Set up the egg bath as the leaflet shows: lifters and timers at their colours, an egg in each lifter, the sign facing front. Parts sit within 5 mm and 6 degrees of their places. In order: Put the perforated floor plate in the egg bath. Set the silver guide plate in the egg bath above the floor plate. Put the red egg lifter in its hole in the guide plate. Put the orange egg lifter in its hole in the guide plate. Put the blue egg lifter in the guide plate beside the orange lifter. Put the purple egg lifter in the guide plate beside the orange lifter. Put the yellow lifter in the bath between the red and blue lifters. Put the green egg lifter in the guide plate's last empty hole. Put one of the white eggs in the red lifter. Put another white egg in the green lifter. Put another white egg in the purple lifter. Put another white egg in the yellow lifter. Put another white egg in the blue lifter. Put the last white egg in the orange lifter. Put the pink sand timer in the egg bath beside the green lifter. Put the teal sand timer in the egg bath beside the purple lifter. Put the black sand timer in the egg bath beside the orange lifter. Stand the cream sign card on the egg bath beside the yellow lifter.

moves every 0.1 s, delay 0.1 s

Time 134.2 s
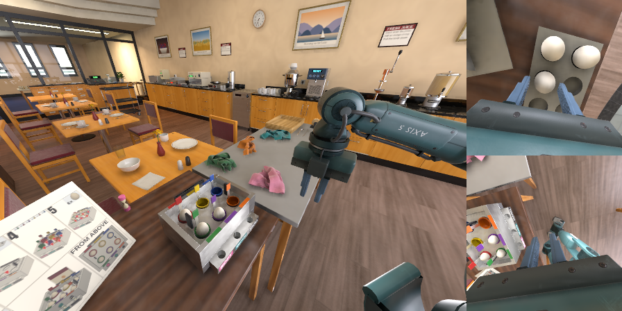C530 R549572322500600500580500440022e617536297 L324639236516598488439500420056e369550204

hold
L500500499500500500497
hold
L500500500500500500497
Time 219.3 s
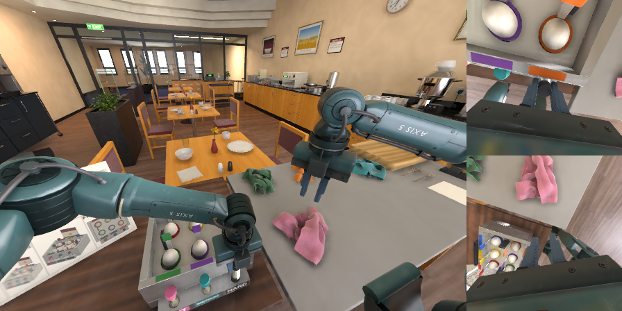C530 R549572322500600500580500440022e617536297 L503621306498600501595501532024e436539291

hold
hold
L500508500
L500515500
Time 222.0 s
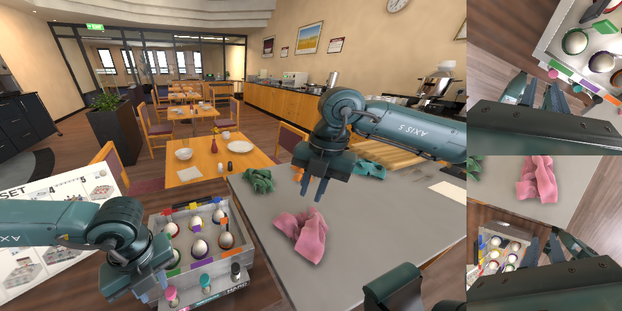C530 R549572322499600500580500440022e617536297 L456608287503600496578500562028e391528266

L436496477498487498500
L436497477497487498500
L436497477497487499500
L436497477498487499500e486517425
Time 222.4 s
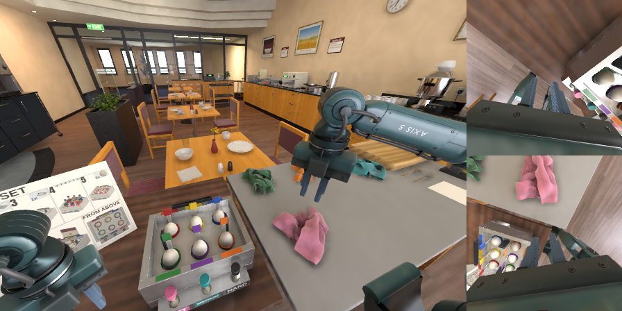C530 R549572322499600500580500440022e617536297 L429606277508599494565500576028e373531235

L436498477498487499500
L436498477498488498500
L436499477497487498500
L435499477498487498500
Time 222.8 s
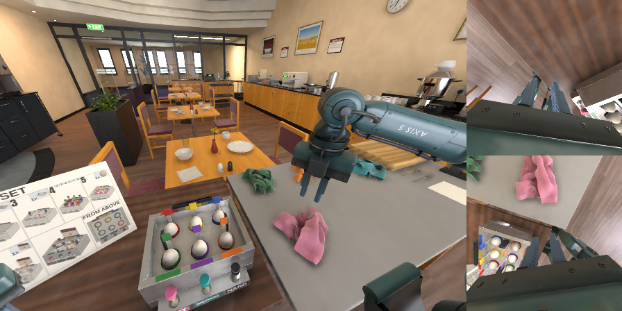C530 R549572322499600500580500440022e617536297 L402605268513599494550499587028e369541204

L436499478498487498500
L436500477498487498500
L436500477498487498500
L435500477498487498500e505507489
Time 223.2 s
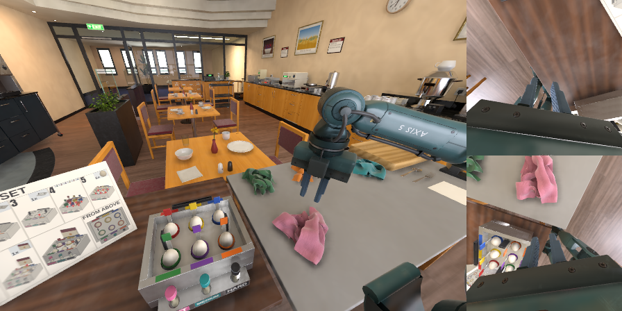C530 R549572322499600500580500440022e617536297 L375604259518598495532499595028e373549188

L435501478498487498500e502505497
L436502478499487498500
L436503478499488498500
L436504478499488498500
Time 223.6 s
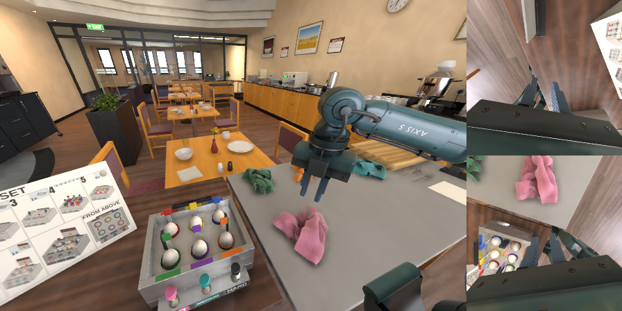C530 R549572322499600500580500440022e617536297 L348604250523597498513499599028e374550186

L437505479499487498500
L445508482499489499500
L454511485499491499500
L472509491499494500500
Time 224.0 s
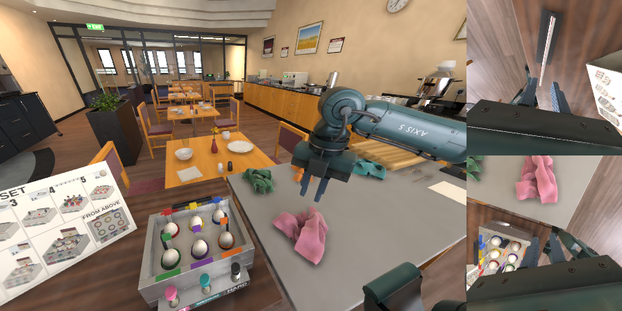C530 R549572322499600500580500440022e617536297 L324607242527596501497500600028e371545196

L488504496
L497501498500500501500
L499500499
hold
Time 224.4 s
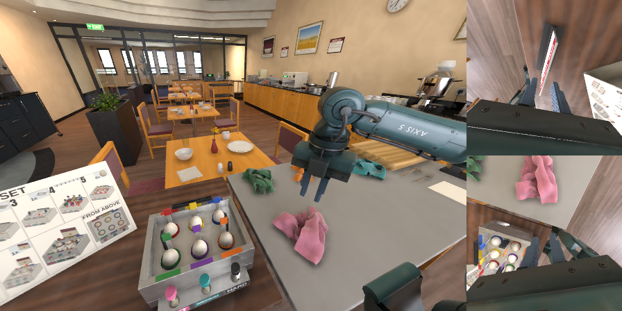C530 R549572322499600500580500440022e617536297 L319608240527596502493500600028e369544204

L500501500
L500508501500500501500
L500517502
L500522502499501501500
L499523501
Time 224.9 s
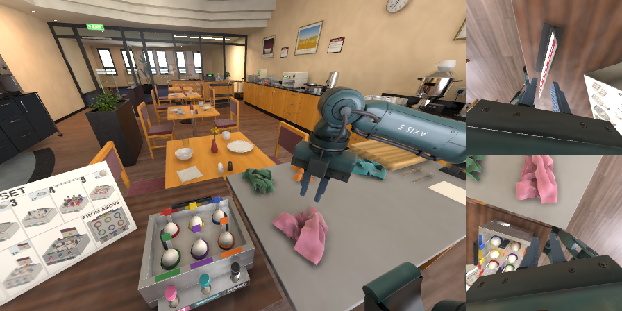C530 R549572322500600500580500440022e617536297 L319612241526597502493500600028e369545204

L500520501
L500516500500500500472
L500509500
hold
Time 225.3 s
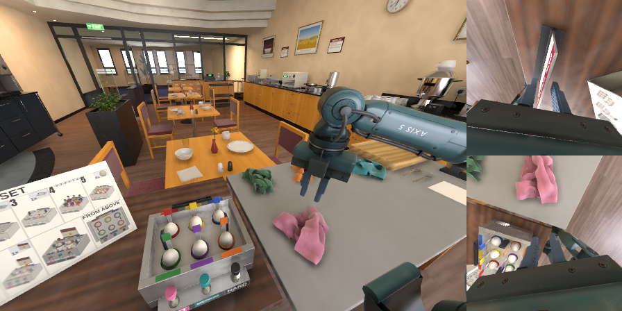C530 R549572322500600500580500440022e617536297 L319621241525597501494501600027e369546207

hold
hold
hold
L500498500
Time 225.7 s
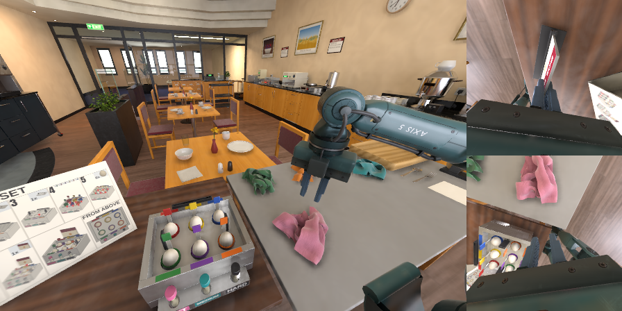C530 R549572322500600500580500440022e617536297 L319621241525597501494501600004e369547207

L500485500
L501469501
L510458508501499500500
L521454517
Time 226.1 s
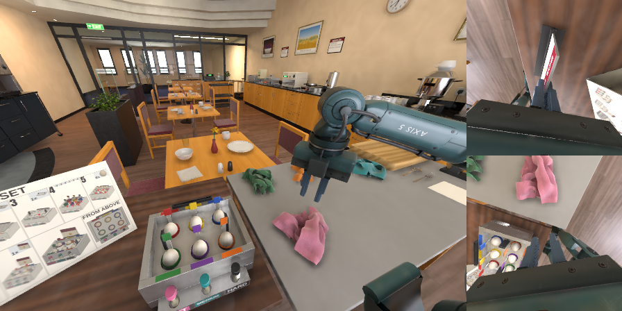C530 R549572322500600500580500440022e617536297 L319615241525597501494501600003e369545205

L532458526500498500500
L540465533
L544473536500498499500
L546478538500497499500
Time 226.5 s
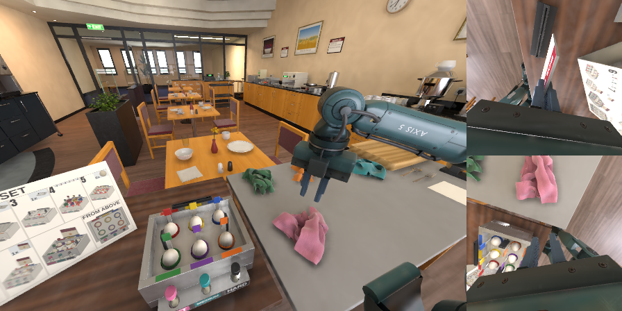C530 R549572322500600500580500440022e617536297 L331597251524597502492500600003e371544197

L548481539500497499500
L549482540500498499500
L549484540500498499500
L549486540500498499500
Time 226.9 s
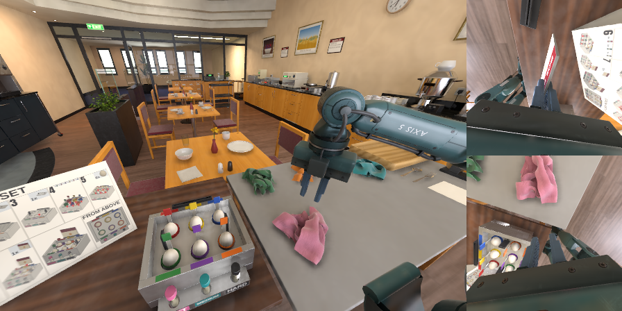C530 R549572322500600500580500440022e617536297 L352588268524597502488501599003e370543199

L549487541500497499500e498486524
L549488541501497499500e499483527
L549489540501498499500
L550490540500498499500
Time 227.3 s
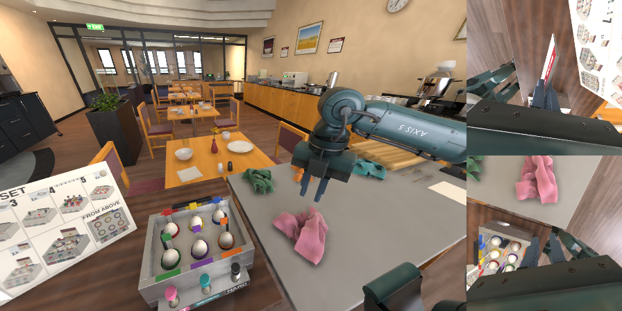C530 R549572322500600500580500440022e617536297 L372583285524597504484500599003e369537209

L550491541500497499500
L549492541
L550493541501498500500e510484543
L549494541501497500500e514483544
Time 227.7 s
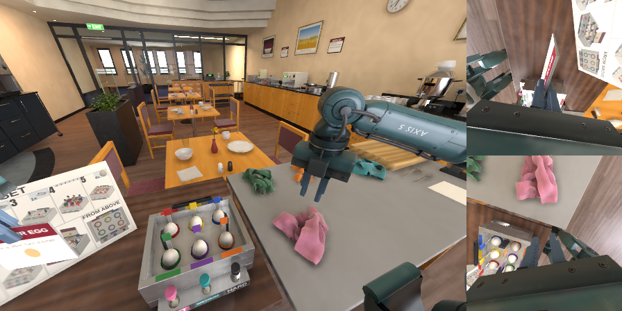C530 R549571322500600500580500440022e617536297 L394578302525597504481501598003e371531226

L549494541501497499500e518485546
L549495541500497499500
L549496541500497500500
L549497541501498500500
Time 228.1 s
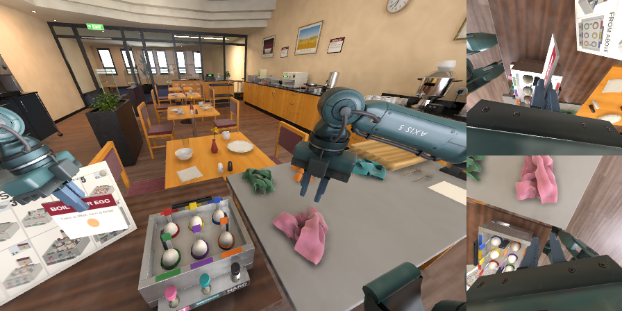C530 R549572322500600500580500440022e617536297 L415576320525597505476501597003e378524245

L549499541501498500500
L550501541501497500500e538495544
L550503541501497500500e542497542
L548505540501498500500e545502540
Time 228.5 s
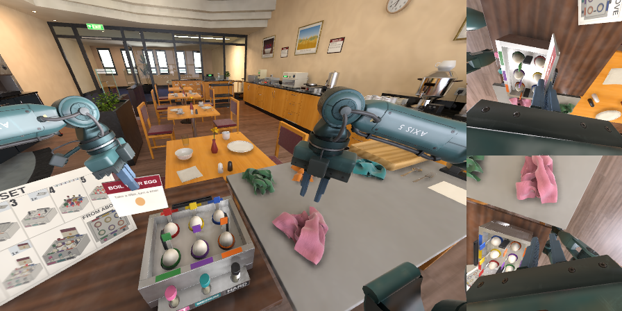C530 R549572322500600500580500440022e617536297 L437576337524597506473501596003e393522265

L547509540501498500500
L546514539501497500500
L536521530
L523525520501499500500
